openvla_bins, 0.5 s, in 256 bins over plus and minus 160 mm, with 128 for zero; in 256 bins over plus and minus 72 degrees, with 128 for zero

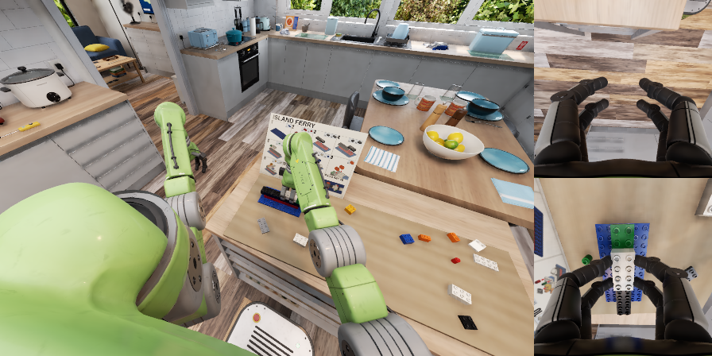R 95 68 739, 0 67 75, -39 68 -61, 25, tips 19 -20 146, 18 21 146, -18 21 146, -18 -20 146. L -294 -17 728, 0 66 75, -42 68 -60, 43, tips 18 30 146, 18 -29 146, -18 -30 146, -18 30 147. Base. Camera 680, 0 -66 -75

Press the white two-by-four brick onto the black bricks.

128 129 130 128 128 128 21 128 128 128 128 128 128 128 128 128 128 127 129 128 128 128 128 128 128 88 128 128 128 128 128 128 128 128 128 128 128 128 128 128 128
